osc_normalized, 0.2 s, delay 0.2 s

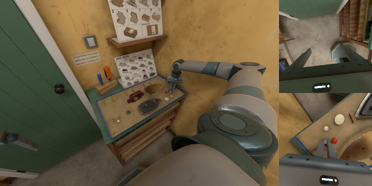R 477 -637 34, 0 0 -100, 68 73 0, 13. L 496 344 143, 0 0 -100, 0 -100 0, 128. Base. Head -34 44. Camera 122 -47 621, 59 -40 -70, -56 -83 0

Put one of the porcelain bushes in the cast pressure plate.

[0.007, 0.326, 0.051, -0.006, -0.011, 0.227, 0.83, 0.000, 0.000, 0.000, 0.000, 0.000, 0.000, -1.00, 0.000, 0.000, 0.000, 0.000, 0.000]
